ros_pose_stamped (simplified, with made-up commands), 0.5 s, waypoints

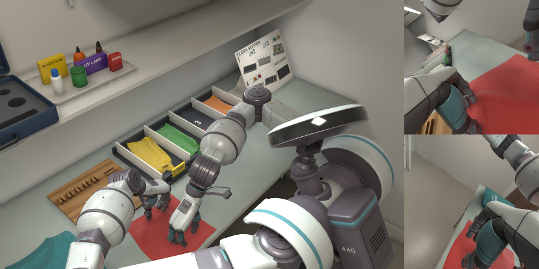R 415 221 65, 0 1 -100, -3 100 1, 39, tips 18 9 153, 30 68 155, 6 69 155. L 602 171 20, 0 -2 -100, -4 100 -2, 41, tips 16 -7 154, 30 -69 154, 6 -68 154. Base. Camera -132 744 1131, 53 -57 -63, -72 -69 2
right_pose: {position: {x: 0.4148, y: 0.2206, z: 0.0649}, orientation: {x: 0.016, y: -1.000, z: -0.003, w: 0.002}}
right_gripper: {position: 0.0392}
right_thumb: {thumb_x: 0.0175, thumb_y: 0.0087, thumb_z: 0.1534}
right_index: {index_x: 0.0299, index_y: 0.0678, index_z: 0.1546}
right_middle: {middle_x: 0.0057, middle_y: 0.0687, middle_z: 0.1546}
left_pose: {position: {x: 0.6017, y: 0.1707, z: 0.0203}, orientation: {x: -0.019, y: 1.000, z: -0.008, w: 0.002}}
left_gripper: {position: 0.0408}
left_thumb: {thumb_x: 0.0164, thumb_y: -0.0074, thumb_z: 0.1537}
left_index: {index_x: 0.0296, index_y: -0.0692, index_z: 0.1545}
left_middle: {middle_x: 0.0056, middle_y: -0.0681, middle_z: 0.1545}
base: {forward: 0.0000, left: 0.0000, turn_left: 0.000}

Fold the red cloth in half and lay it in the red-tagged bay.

right_pose: {position: {x: 0.4150, y: 0.2207, z: 0.0648}, orientation: {x: 0.016, y: -1.000, z: -0.003, w: 0.002}}
right_gripper: {position: 0.0395}
right_thumb: {thumb_x: 0.0176, thumb_y: 0.0084, thumb_z: 0.1534}
right_index: {index_x: 0.0294, index_y: 0.0686, index_z: 0.1539}
right_middle: {middle_x: 0.0057, middle_y: 0.0686, middle_z: 0.1546}
left_pose: {position: {x: 0.6006, y: 0.1702, z: 0.0174}, orientation: {x: -0.018, y: 1.000, z: -0.010, w: -0.001}}
left_gripper: {position: 0.0341}
left_thumb: {thumb_x: 0.0204, thumb_y: -0.0197, thumb_z: 0.1538}
left_index: {index_x: 0.0302, index_y: -0.0686, index_z: 0.1544}
left_middle: {middle_x: 0.0057, middle_y: -0.0683, middle_z: 0.1546}
base: {forward: 0.0000, left: 0.0001, turn_left: 0.000}
